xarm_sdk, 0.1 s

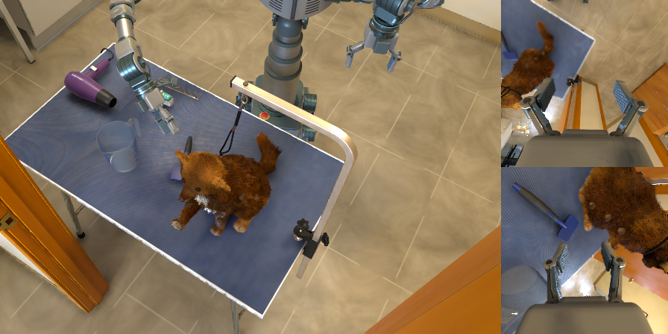R 596 -350 171, 45 54 -71, 44 56 70, 58. L 547 190 480, 0 0 -100, 0 100 0, 96. Base. Camera 1411 -73 1334, -52 -1 -85, -10 99 5
right.set_servo_cartesian([596.1, -349.5, 170.5, 135.2, 0.9, 141.1])
right.set_gripper_position(514)
left.set_servo_cartesian([547.5, 190.3, 480.3, 179.9, -0.3, -180.0])
left.set_gripper_position(850)
base.move(0.0, 0.0, 0.0)

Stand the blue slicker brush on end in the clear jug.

right.set_servo_cartesian([578.6, -342.5, 157.4, 141.4, 5.9, 146.3])
left.set_servo_cartesian([547.9, 190.3, 480.1, 179.9, -0.3, -180.0])
base.move(0.0, -0.2, 0.0)
